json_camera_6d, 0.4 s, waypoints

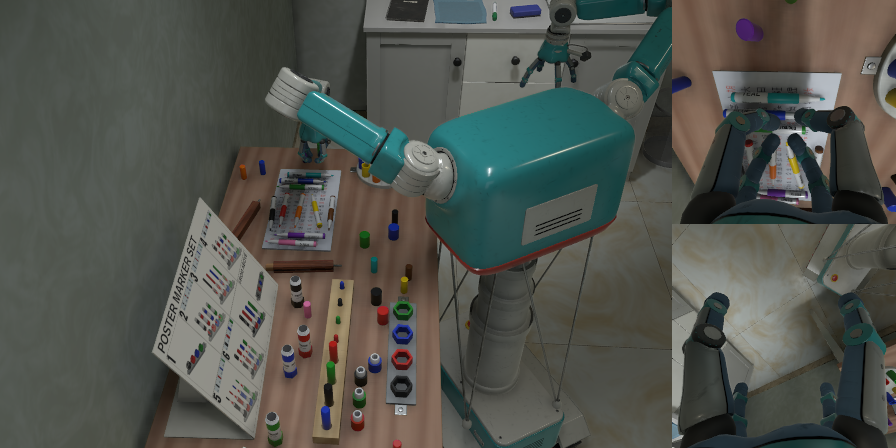R 593 -399 1913, 3 73 68, -99 10 -6, 126, tips 0 -73 123, 72 0 123, 0 72 123, -72 0 123. L -63 -188 1931, -3 73 68, 76 -42 49, 25, tips 0 23 121, 15 0 120, 0 -15 120, -15 0 120. Base. Camera 1259, -4 -73 -68
{"right": {"position": [0.593, -0.399, 1.913], "rotation": [0.113, 0.677, -0.728, -0.993, 0.103, -0.059], "gripper": 0.126, "thumb": [0.000, -0.073, 0.123], "index": [0.072, 0.000, 0.123], "middle": [0.000, 0.072, 0.123], "ring": [-0.072, 0.000, 0.123]}, "left": {"position": [-0.063, -0.188, 1.931], "rotation": [-0.644, -0.535, 0.547, 0.764, -0.421, 0.489], "gripper": 0.025, "thumb": [0.000, 0.023, 0.121], "index": [0.015, 0.000, 0.120], "middle": [0.000, -0.015, 0.120], "ring": [-0.015, 0.000, 0.120]}, "base": [0.000, 0.000, 0.000]}

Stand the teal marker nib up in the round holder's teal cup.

{"right": {"position": [0.593, -0.399, 1.914], "rotation": [0.113, 0.677, -0.728, -0.993, 0.103, -0.059], "gripper": 0.126, "thumb": [0.000, -0.073, 0.123], "index": [0.072, 0.000, 0.123], "middle": [0.000, 0.072, 0.123], "ring": [-0.072, 0.000, 0.123]}, "left": {"position": [-0.063, -0.188, 1.929], "rotation": [-0.644, -0.535, 0.547, 0.765, -0.420, 0.488], "gripper": 0.034, "thumb": [0.000, 0.024, 0.124], "index": [0.024, 0.000, 0.123], "middle": [0.000, -0.024, 0.123], "ring": [-0.024, 0.000, 0.123]}, "base": [0.000, 0.000, 0.001]}
